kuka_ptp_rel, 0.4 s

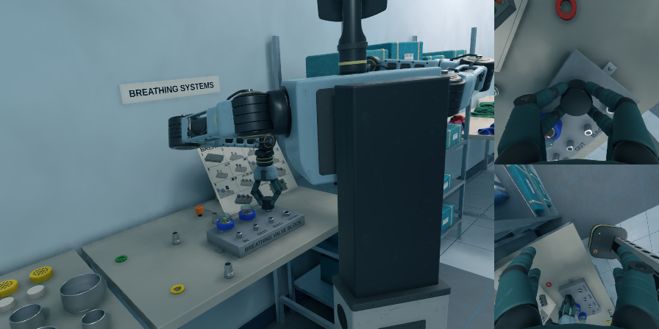R joints 102 61 -89 112 -80 98 45, 434 -241 294, 0 0 -100, -99 -13 0, 112, tips 19 -66 131, 19 66 131, -19 66 131, -19 -66 131. L joints 77 44 -97 106 -105 77 -47, 435 153 81, 0 0 -100, -36 -93 0, 22, tips 19 18 130, 19 -20 130, -19 -21 131, -19 20 130. Torso joints 784. Base. Camera -715 357 525, 96 -12 -25, -15 -99 -9

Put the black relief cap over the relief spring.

R: PTP_REL {A1 0.19, A2 -0.02, A3 0.12, A4 -0.01, A5 0.18, A6 0.21, A7 0.06}
L: PTP_REL {A1 2.58, A2 0.10, A3 -2.78, A4 0.39, A5 1.67, A6 -1.57, A7 -47.44}
L: GRIP(7.1)
SET_torso({t1 -1.7})
